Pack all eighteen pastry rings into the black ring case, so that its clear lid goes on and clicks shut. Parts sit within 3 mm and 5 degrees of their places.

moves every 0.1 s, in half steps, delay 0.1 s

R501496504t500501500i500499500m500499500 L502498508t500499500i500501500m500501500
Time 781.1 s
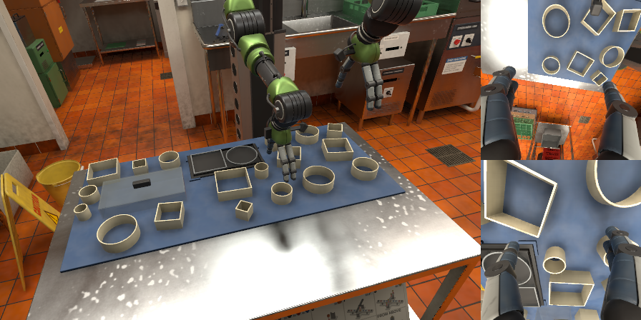C536 R521640438500600500534500406126t500425646i512574647m488574647e500554499 L571585439500600500466500594126t500575645i512426647m488426647e579500505

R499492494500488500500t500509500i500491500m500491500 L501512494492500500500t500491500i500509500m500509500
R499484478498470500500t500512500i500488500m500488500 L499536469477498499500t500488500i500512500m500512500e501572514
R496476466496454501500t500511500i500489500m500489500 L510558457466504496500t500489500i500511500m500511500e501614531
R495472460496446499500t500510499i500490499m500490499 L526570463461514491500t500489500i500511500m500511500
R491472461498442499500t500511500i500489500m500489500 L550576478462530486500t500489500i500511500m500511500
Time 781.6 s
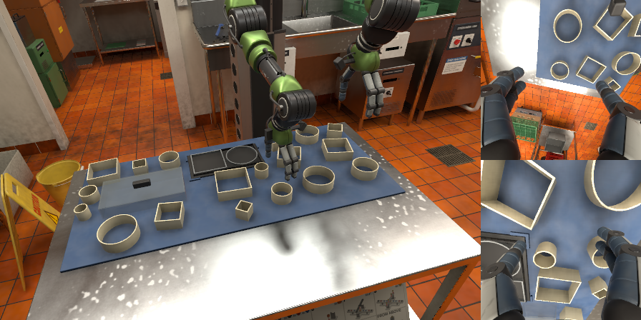C536 R521637433500600499553499415103t500439646i512559647m488559647e502549495 L572593432502599485469514594104t500561646i512440647m488440647e579516509

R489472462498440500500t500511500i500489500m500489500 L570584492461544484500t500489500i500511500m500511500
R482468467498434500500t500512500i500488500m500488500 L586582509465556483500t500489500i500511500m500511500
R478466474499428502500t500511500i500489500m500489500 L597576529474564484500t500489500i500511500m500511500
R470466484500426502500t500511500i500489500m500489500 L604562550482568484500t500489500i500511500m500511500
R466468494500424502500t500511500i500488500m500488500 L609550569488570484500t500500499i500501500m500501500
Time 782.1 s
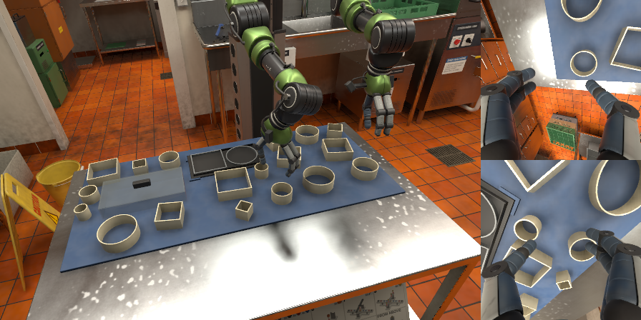C536 R518632426502600499583498445072t500455646i512544647m488544647e503548494 L587608432502593464503536593073t500546646i512456647m488456647e583540521

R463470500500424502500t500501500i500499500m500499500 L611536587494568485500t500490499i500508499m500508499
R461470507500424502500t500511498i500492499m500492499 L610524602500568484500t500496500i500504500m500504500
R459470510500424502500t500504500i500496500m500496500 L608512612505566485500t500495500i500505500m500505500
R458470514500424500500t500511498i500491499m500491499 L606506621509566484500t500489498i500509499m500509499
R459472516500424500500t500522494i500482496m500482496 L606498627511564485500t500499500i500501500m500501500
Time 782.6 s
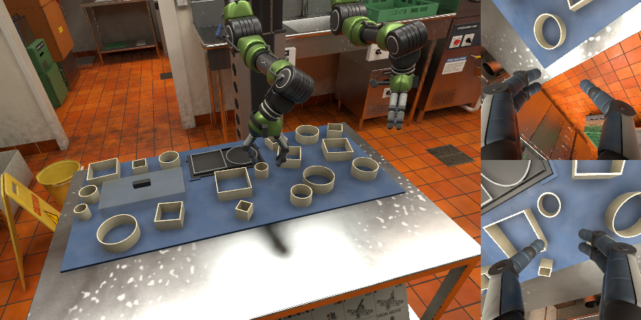C536 R510626426501600500600499497050t500466645i512534647m488534647e498559505 L610614450493593463551535579058t500538645i512463647m488463647e590560541

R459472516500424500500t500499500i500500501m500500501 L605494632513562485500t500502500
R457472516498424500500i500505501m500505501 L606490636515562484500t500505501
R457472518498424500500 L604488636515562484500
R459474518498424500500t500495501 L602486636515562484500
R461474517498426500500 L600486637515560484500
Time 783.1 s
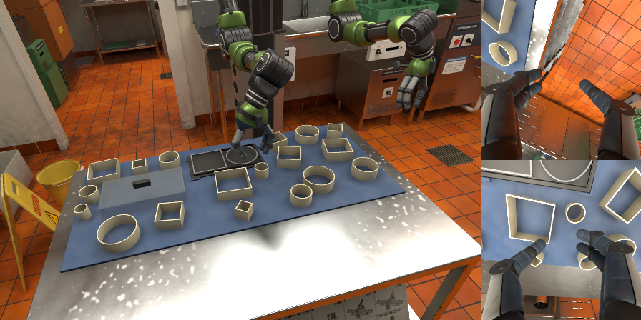C536 R501620429502600501587498550047t500467645i512532647m488532647e491569519 L633613478489596476584522550057t500538645i512464647m488464647e595572561

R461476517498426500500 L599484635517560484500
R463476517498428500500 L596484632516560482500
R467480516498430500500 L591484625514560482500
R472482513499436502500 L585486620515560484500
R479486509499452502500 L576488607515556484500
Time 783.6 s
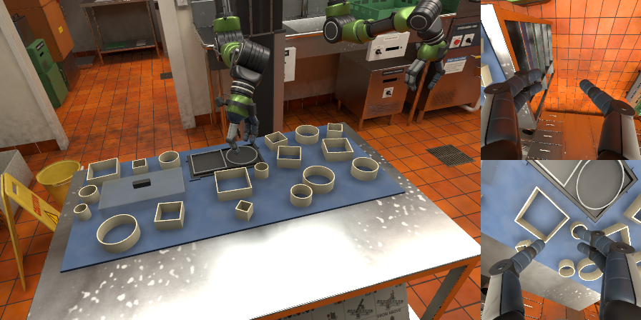C536 R494615432501600501550499587049t500467645i512533647m488533647e485575530 L653610505493599490599508511057t500538645i512464647m488464647e595577577

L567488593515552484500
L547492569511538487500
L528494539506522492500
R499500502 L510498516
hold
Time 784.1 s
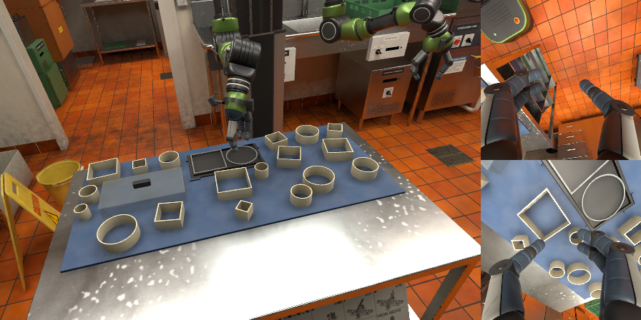C536 R492614433500600500535500594049t500467645i512533647m488533647e483576532 L665608521499600499598500482057t500538645i512464647m488464647e593579585

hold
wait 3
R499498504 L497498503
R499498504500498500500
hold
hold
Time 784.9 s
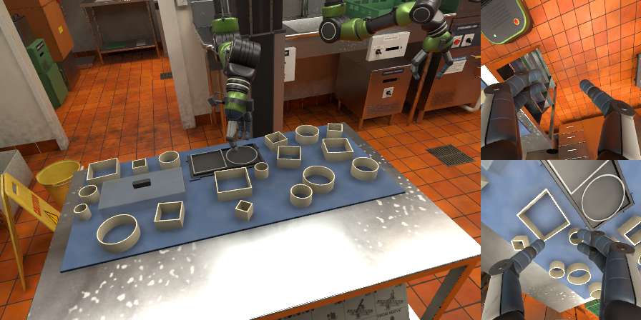C536 R492614433500600500535500594049t500467645i512533647m488533647e483576533 L665608521500600500598500481057t500538645i512464647m488464647e593579586

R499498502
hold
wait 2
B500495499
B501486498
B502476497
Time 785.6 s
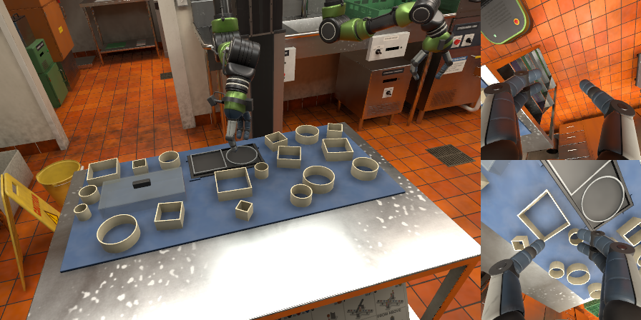C536 R490614433499600500535500594049t500467645i512533647m488533647e480576532 L664609520499600499598501481057t500538645i512464647m488464647e591579585

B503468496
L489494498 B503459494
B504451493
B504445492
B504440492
